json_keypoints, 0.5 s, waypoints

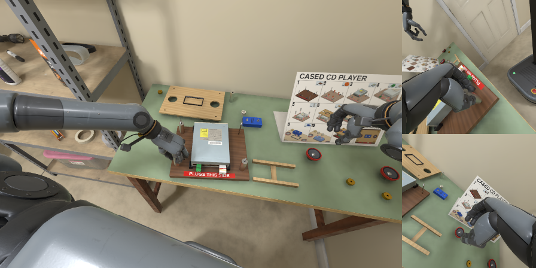R 543 -238 1083, -2 -1 -100, 98 22 -2, 30, tips 17 24 123, 26 70 124, 6 70 125, -13 40 67. L 394 223 912, 5 -4 -100, -6 100 -4, 10, tips 17 -31 123, 24 -56 123, 6 -60 124, -14 -42 56. Base. Camera 120 26 1495, 56 20 -80, 34 -94 0
{"right": {"points": [545.4, -236.3, 1203.1, 518.7, -243.3, 1083.7, 567.2, -232.6, 1082.6], "thumb": [16.6, 23.5, 123.4], "index": [25.6, 69.7, 124.4], "middle": [5.6, 69.9, 124.8], "ring": [-13.1, 39.9, 66.5]}, "left": {"points": [387.7, 227.9, 1031.9, 392.8, 238.2, 911.5, 394.6, 207.9, 912.8], "thumb": [16.8, -31.3, 122.7], "index": [24.3, -56.1, 123.4], "middle": [5.6, -60.2, 123.7], "ring": [-13.5, -42.4, 56.2]}, "base": [0.0, 0.0, 0.000]}

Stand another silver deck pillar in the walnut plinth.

{"right": {"points": [545.2, -237.2, 1203.0, 518.3, -244.1, 1083.6, 567.2, -233.4, 1082.5], "thumb": [17.0, 23.6, 123.5], "index": [25.9, 68.9, 124.4], "middle": [5.6, 69.8, 124.8], "ring": [-13.2, 40.0, 66.4]}, "left": {"points": [386.7, 226.2, 1008.3, 392.6, 231.4, 888.1, 393.8, 211.4, 889.0], "thumb": [18.3, -52.6, 115.5], "index": [24.3, -50.8, 121.5], "middle": [5.6, -46.4, 117.1], "ring": [-13.4, -42.5, 56.1]}}
